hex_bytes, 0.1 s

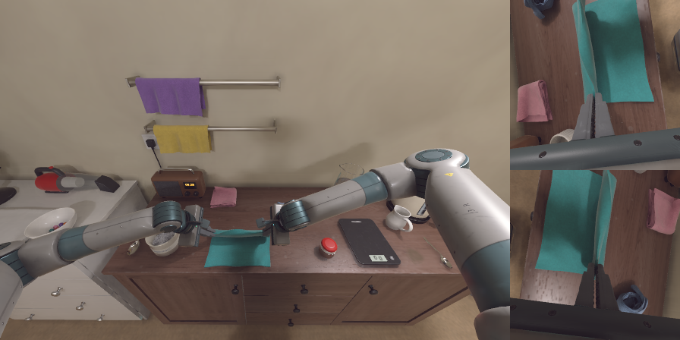R 45 607 421, -27 88 40, 0 -41 91, 4. L -176 609 418, 26 88 40, 1 41 -91, 3. Base. Head 0 35. Camera 802, 0 58 82, 100 0 0

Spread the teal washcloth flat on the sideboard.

7FC7967FB7A48177EAF527FD86B7F984D810820F72800800800800800
